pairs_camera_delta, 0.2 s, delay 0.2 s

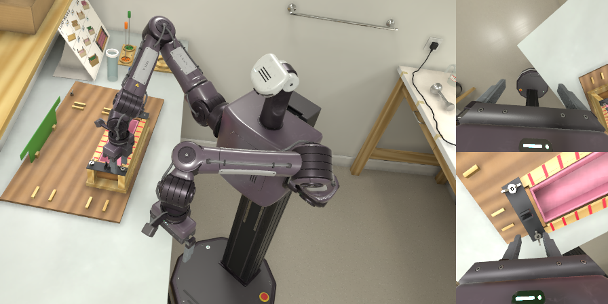R -380 46 1499, -17 71 69, 47 -56 69, 45. L -149 232 1107, -17 70 69, -74 -56 38, 110. Base. Camera 1280, 17 -70 -69

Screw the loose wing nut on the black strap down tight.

R: position x=+7 y=+10 z=+22 rotation rx=+0.1 ry=+0.1 rz=+0.0 | L: position x=-1 y=-1 z=+1 rotation rx=-0.1 ry=+0.0 rz=+0.0 | base forward=+0 left=+0 turn_left=+0.0
